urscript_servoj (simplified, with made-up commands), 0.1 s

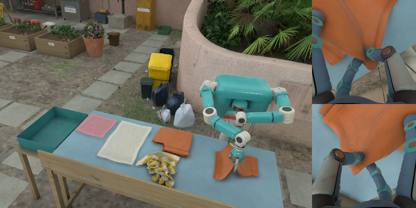R joints 81 17 -55 49 71 -96 -37, 615 -85 943, -1 1 -100, 16 99 0, 4, tips 0 -7 119, 76 0 122, 0 10 120, -75 0 122. L joints 98 15 -84 91 -86 79 -5, 403 -56 942, 1 1 -100, -15 -99 -1, 3, tips 0 7 122, 76 0 121, 0 -9 120, -75 0 122. Torso joints 457. Base. Camera 1799 -524 2095, -84 -8 -54, -12 99 5
right: servoj([1.4174, 0.3025, -0.9566, 0.8584, 1.2336, -1.6725, -0.6513])
right: rq_move(248)
right: set_thumb([0.000, -0.007, 0.119])
right: set_index([0.076, 0.000, 0.122])
right: set_middle([0.000, 0.010, 0.120])
right: set_ring([-0.075, 0.000, 0.122])
left: servoj([1.7073, 0.2665, -1.4736, 1.5815, -1.5078, 1.3787, -0.0819])
left: rq_move(249)
left: set_thumb([0.000, 0.007, 0.122])
left: set_index([0.076, 0.000, 0.121])
left: set_middle([0.000, -0.009, 0.120])
left: set_ring([-0.075, 0.000, 0.122])
set_torso([0.457])
set_base([0.000, 0.000, 0.0000])

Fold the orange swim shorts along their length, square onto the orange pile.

right: servoj([1.3898, 0.2809, -0.8872, 0.8530, 1.1569, -1.7005, -0.6726])
right: rq_move(255)
right: set_thumb([0.000, 0.007, 0.109])
right: set_middle([0.000, -0.014, 0.102])
left: servoj([1.7034, 0.2620, -1.4774, 1.5728, -1.5000, 1.3735, -0.0895])
left: rq_move(255)
left: set_thumb([0.000, -0.012, 0.107])
left: set_middle([0.000, 0.016, 0.101])
set_torso([0.461])
